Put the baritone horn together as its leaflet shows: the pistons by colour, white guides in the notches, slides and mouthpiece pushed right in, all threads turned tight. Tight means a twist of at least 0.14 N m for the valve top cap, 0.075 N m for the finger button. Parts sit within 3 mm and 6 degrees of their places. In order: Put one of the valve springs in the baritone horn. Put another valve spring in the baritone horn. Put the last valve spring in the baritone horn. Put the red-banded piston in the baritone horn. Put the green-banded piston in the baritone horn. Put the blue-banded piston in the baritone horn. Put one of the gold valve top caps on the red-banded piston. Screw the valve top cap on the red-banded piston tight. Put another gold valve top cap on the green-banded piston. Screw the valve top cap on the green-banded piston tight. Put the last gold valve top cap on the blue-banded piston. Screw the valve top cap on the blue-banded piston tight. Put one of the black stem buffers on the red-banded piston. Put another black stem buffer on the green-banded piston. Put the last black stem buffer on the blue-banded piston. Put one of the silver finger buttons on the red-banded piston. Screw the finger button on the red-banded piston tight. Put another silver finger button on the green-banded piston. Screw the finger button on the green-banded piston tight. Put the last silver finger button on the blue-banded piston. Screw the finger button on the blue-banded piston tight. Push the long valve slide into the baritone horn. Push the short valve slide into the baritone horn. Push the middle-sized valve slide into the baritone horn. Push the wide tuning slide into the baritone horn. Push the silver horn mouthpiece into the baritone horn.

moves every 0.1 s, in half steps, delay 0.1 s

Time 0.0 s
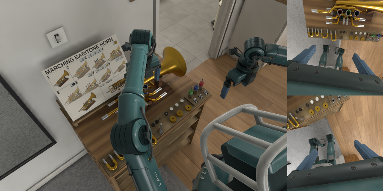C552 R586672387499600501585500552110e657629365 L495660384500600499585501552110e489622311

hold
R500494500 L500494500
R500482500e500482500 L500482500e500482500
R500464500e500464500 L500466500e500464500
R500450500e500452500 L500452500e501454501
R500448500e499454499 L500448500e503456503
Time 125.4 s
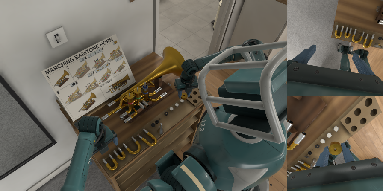C552 R546730425499600500598501519037e617667442 L455700332500600500577500564110e453647257

R423458511500456500500
R423462511500456500500
R423462511500456500500
R423460511500456500500
R423460511500456500500
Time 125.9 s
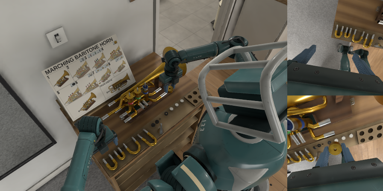C552 R524718428499600499581501559037e598663442 L455700332500600500577500564110e453647257

R423462511501456501500
R426462511501456501500
R426462511500456500500
R426466511500458500500
R435482509500464500500
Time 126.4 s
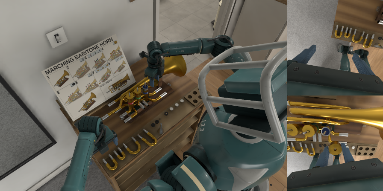C552 R504708431500600499551501586037e579658437 L455700332500600500577500564110e453647257

R452498507501472501500
R474504505501484501500
hold
hold
R500500500
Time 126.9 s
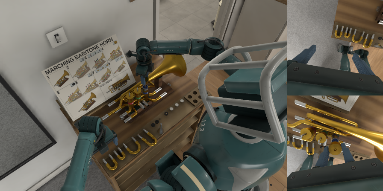C552 R494706432500600499532501595037e569656432 L455700332500600500577500564110e453647257

R500502500
R500512500
R500522500501500501500
R500528500
R500530500
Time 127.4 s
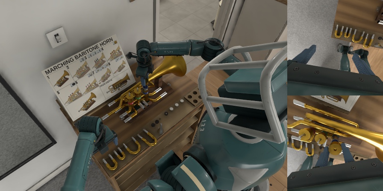C552 R494709432499600500532501595037e569658432 L455700332500600500577500564110e453647257

R500536500
R500538500
R500532500
R500522500
R500510500
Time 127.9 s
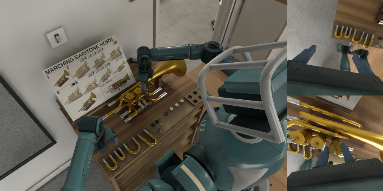C552 R494717432499600500533501595037e569662432 L455700332500600500577500564110e453647257

hold
hold
R500502500500548500500
R500502500500596500500
R500502500500620500500
R500502500500622500500
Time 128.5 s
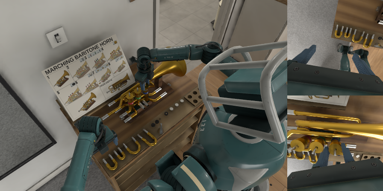C552 R494718432499600499552501585037e569662432 L455700332500600500577500564110e453647257

R500502500500620500500
R500502500501622501500
R500502500501620501500
R500502500500620500500
R500502500499622501500
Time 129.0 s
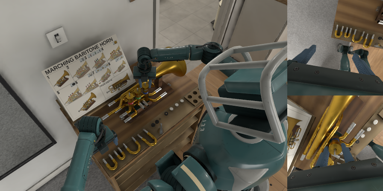C552 R494718432499600500599501484037e570663433 L455700332500600500577500564110e453647257

R500502500499622501500
R500502500500620500500
R500502500500620500500
R499502501500622500500e500498500
R499502501500622500500
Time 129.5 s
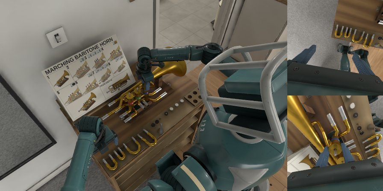C552 R494718432499600499542500409037e570664433 L455700332500600500577500564110e453647257

R499502501500620500500
R499502501500622500500
R499502501500620500500
R499502501500620500500
R499502501500622500500
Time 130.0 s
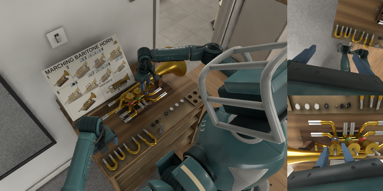C552 R494718432499600499431499428037e570664433 L455700332500600500577500564110e453647257

R499502501500622500500
R499502501500622500500
R499502501500622500500
R499502501500622500500
R499502501500622500500
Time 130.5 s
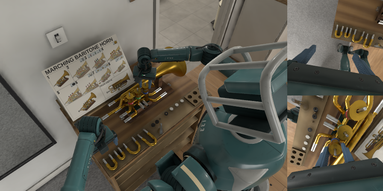C552 R494718432499600499401499517037e570665432 L455700332500600500577500564110e453647257

R499500501500622500500
R499500501500612500500
R499500501500574500500
R500500500500530500500
hold
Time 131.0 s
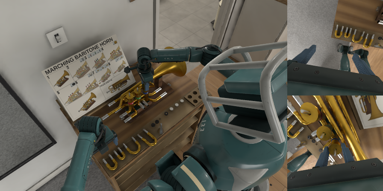C552 R494718432499600500467500594037e569666432 L455700332500600500577500564110e453647257

hold
R500500500500498500510
R500500500500498500504
R500500500500492500500
R500502500500452500500
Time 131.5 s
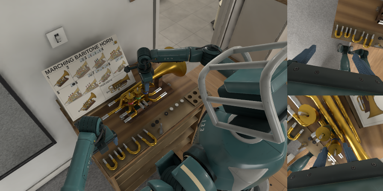C552 R494718432499600500469500595046e569666432 L455700332500600500577500564110e453647257

R501502501500410500500
R501500501500386500500
R500500500500380500500
R500500500500380500500
R500500500500380500500
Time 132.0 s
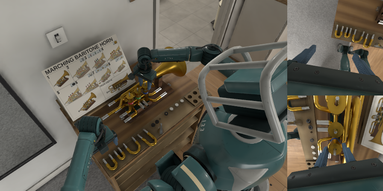C552 R494718432498600499418499557041e570665432 L455700332500600500577500564110e453647257

R500500500500382500500
R500500500500382500500
R500500500500380500500
R500500500500380500500
R500500500501382501500
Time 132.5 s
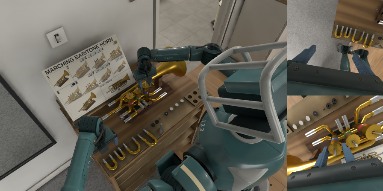C552 R494718432499600499410499456041e570664432 L455700332500600500577500564110e453647257

R500500500501380501500
R500500500500380500500
R500500500500382500500
R500500500500380500500
R500500500500380500500
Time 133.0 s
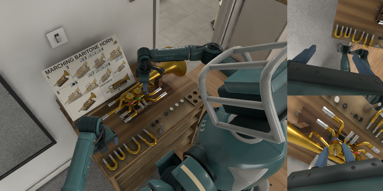C552 R494718432499600499496499400041e570664433 L455700332500600500577500564110e453647257

R500500500500380500500
R500500500500382500500
R500500500500382500500
R500500500500380500500
R500500500500380500500
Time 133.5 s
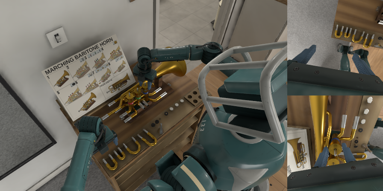C552 R494718432499600499591501458041e570663433 L455700332500600500577500564110e453647257

R500500500500388500491
R500500500500428500500
R500500500500472500500
hold
R500500500500508500494
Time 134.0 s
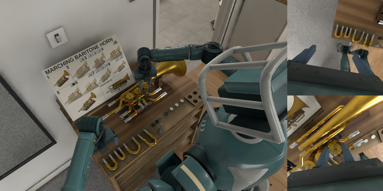C552 R494718432499600499595501531037e570663433 L455700332500600500577500564110e453647257

R500500500500548500500
R500500500500590500500
R500500500500616500500
R500500500500620500500
R500500500500620500500
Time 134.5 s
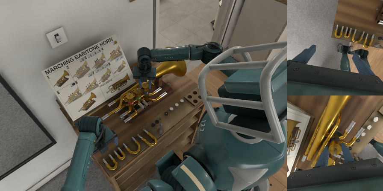C552 R494718432499600499598501478036e570663433 L455700332500600500577500564110e453647257

R500500500500618500500
R500500500500620500500
R499500501500618500500
R499500501500620500500
R499500501500618500500
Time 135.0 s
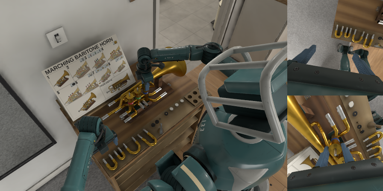C552 R494718432499600499527500404036e570664433 L455700332500600500577500564110e453647257

R499500501500620500500
R499500501500618500500
R499500501500620500500
R499500501500620500500
R499500501500620500500
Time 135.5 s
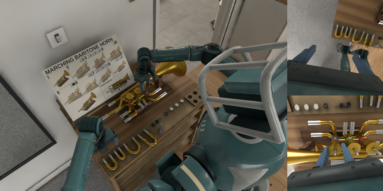C552 R494718432499600499429499429036e570664432 L455700332500600500577500564110e453647257

R499500501500620500500
R499500501500620500500
R499500501500620500500
R499500501500620500500
R499500501501620501500
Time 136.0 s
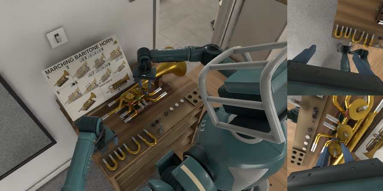C552 R494718432499600499402499517036e569665432 L455700332500600500577500564110e453647257

R499498501501618501500
R499498501500610500500
R499498501500572500500
R499498501501530501500
hold
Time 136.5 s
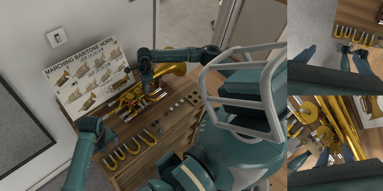C552 R494718432499600499466500594036e569667432 L455700332500600500577500564110e453647257

hold
R500498500500500500510
R500498500500500500505
hold
hold
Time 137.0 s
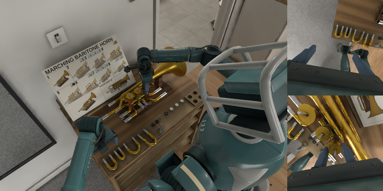C552 R494718432499600499469501595045e569666432 L455700332500600500577500564110e453647257

R500502500500492500500
R500502500500452500500
R500500500500408500500
R500500500500386500500
R500500500500380500500
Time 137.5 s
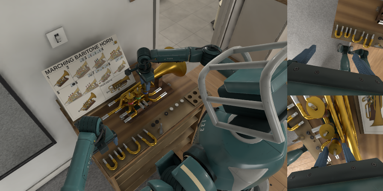C552 R494718432499600499440500580041e569666432 L455700332500600500577500564110e453647257

R500500500500380500500
R500500500500380500500
R500500500500380500500
R500500500500380500500
R500500500500382500500
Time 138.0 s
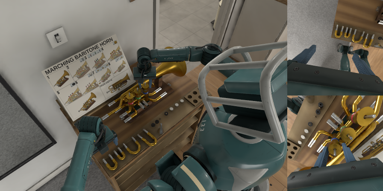C552 R494718432499600500401499486041e569665432 L455700332500600500577500564110e453647257

R500500500500380500500
R500500500500382500500
R500500500500380500500
R500500500500380500500
R500500500500382500500
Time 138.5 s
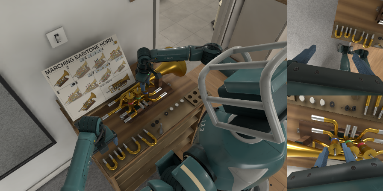C552 R494718432499600500465499406041e570664432 L455700332500600500577500564110e453647257

R500500500500382500500
R500500500500382500500
R500500500500380500500
R500500500500380500500
R500500500500380500500
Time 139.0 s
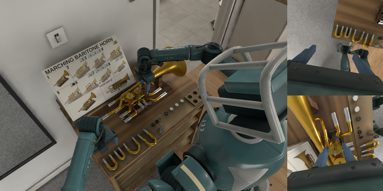C552 R494718432499600500565501424041e570663433 L455700332500600500577500564110e453647257

R500500500500380500500
R500500500500380500500
R500500500500388500491
R500500500500428500500
R499500501500472500500
